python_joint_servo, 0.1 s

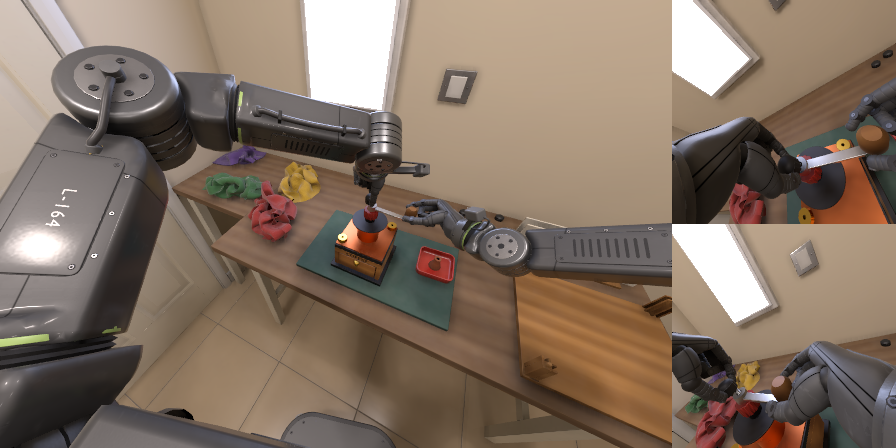R joints 120 47 -144 121 150 30 32, 545 -85 229, 22 91 -36, 97 -24 0, 18, tips 13 18 104, 13 61 105, 5 36 62, -8 34 56, -18 33 50. L joints 117 16 -112 96 77 -70 89, 561 5 247, 0 0 -100, -99 -11 0, 12, tips 13 -22 104, 13 -55 105, 6 -38 53, -8 -36 47, -18 -35 43. Torso joints 702. Base. Camera 135 13 575, 70 13 -70, 18 -98 0
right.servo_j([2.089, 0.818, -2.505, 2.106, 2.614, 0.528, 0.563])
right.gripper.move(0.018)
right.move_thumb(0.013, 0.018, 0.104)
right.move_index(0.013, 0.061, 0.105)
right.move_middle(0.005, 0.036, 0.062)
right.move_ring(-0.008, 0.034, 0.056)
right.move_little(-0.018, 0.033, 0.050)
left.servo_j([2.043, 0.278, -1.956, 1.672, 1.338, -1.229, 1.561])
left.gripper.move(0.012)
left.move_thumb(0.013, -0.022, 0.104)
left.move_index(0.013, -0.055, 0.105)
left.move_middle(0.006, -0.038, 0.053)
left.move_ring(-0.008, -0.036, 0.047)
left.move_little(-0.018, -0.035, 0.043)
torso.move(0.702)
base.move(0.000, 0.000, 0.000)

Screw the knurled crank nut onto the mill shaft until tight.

right.move_middle(0.006, 0.036, 0.062)
right.move_ring(-0.009, 0.034, 0.056)
left.servo_j([2.038, 0.277, -1.959, 1.672, 1.334, -1.227, 1.564])
left.gripper.move(0.000)
left.move_thumb(0.014, -0.033, 0.101)
left.move_index(0.015, -0.043, 0.101)
